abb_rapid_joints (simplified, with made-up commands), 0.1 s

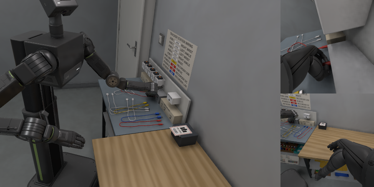R joints -51 42 48 131 97 -68 -7, 274 -324 197, -14 51 -85, 97 26 0, 81, tips 13 -10 103, 18 89 104, 3 90 105, -11 90 102, -24 88 86. L joints 34 7 21 49 -52 -79 130, 536 488 14, 35 32 -88, 68 -73 0, 0, tips 9 -31 89, 15 -47 92, 6 -38 53, -8 -36 47, -18 -35 43. Torso joints 780. Base. Camera 646 -936 843, -13 86 -49, 97 21 10
T_ROB_R: MoveAbsJ [-50.9,42.2,47.6,131.3,96.8,-67.6,-6.9], v10, fine, tool0;
T_ROB_R: g_MoveTo 80.6;
T_ROB_R: Set_thumb [12.5,-10.4,103.3];
T_ROB_R: Set_index [17.7,89.0,104.3];
T_ROB_R: Set_middle [3.3,89.6,105.3];
T_ROB_R: Set_ring [-10.5,89.9,102.2];
T_ROB_R: Set_little [-23.7,87.9,85.8];
T_ROB_L: MoveAbsJ [34.5,7.0,20.6,48.7,-51.8,-78.7,129.6], v10, fine, tool0;
T_ROB_L: g_MoveTo 0.0;
T_ROB_L: Set_thumb [9.0,-31.1,89.4];
T_ROB_L: Set_index [15.5,-46.9,92.2];
T_ROB_L: Set_middle [5.5,-37.9,53.1];
T_ROB_L: Set_ring [-8.5,-36.0,46.7];
T_ROB_L: Set_little [-18.3,-35.3,42.8];
Set_torso [779.9];
Set_base [0.0,0.0,0.0];

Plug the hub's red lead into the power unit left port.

T_ROB_R: MoveAbsJ [-50.7,42.4,47.4,131.2,96.6,-67.5,-6.7], v10, fine, tool0;
T_ROB_R: Set_thumb [12.5,-10.3,103.3];
T_ROB_L: MoveAbsJ [34.5,7.2,20.4,48.8,-51.5,-77.8,128.6], v40, fine, tool0;
T_ROB_L: Set_thumb [18.5,-54.6,71.9];
T_ROB_L: Set_index [21.5,-22.5,71.0];
T_ROB_L: Set_middle [5.5,-38.0,52.8];
T_ROB_L: Set_ring [-8.9,-35.5,47.2];
T_ROB_L: Set_little [-17.9,-35.3,42.8];
Set_base [0.1,0.0,0.0];
